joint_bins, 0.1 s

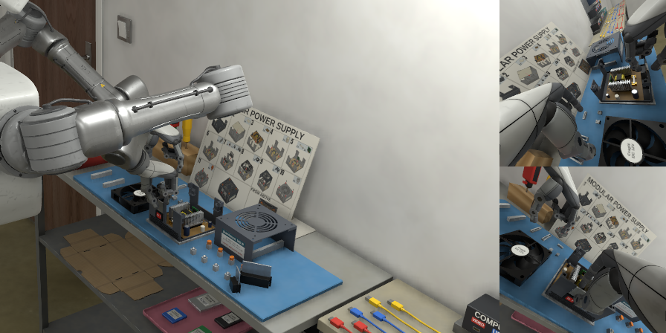R joints 96 25 -101 114 -136 84 -58, 518 17 94, 13 -3 -99, 99 -4 13, 6, tips 16 35 134, 17 67 136, 7 48 75, -11 44 69. L joints 83 64 -105 113 60 -23 35, 636 167 110, 0 0 -100, -63 78 0, 46, tips 12 -8 134, 16 -93 135, 7 -47 80, -11 -44 71. Torso joints 782. Base. Camera -435 -1270 922, 64 65 -41, 74 -67 9

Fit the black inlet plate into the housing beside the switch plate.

133 131 131 130 133 128 126 14 128 128 128 128 128 128 128 128 128 128 128 128 128 128 128 128 128 128 128 112 128 128 128 128 128 128 128 128 128 128 128 128 128 128 128 128
